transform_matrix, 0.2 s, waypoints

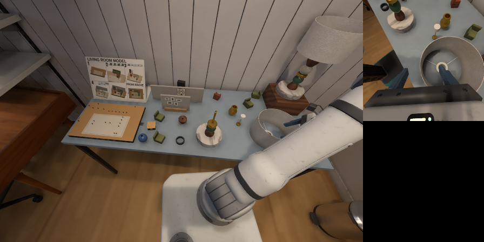R 326 -387 189, 30 40 -87, 81 -59 1, 80. Base. Camera -3 146 752, 60 -3 -80, -6 -100 0
matrix: 0.503 0.810 0.301 0.326 0.704 -0.586 0.401 -0.387 0.501 0.011 -0.865 0.189; gripper: 0.080
base: 0.000 0.000 0.000

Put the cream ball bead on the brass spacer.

matrix: 0.567 0.756 0.328 0.308 0.657 -0.655 0.374 -0.455 0.497 0.003 -0.868 0.186
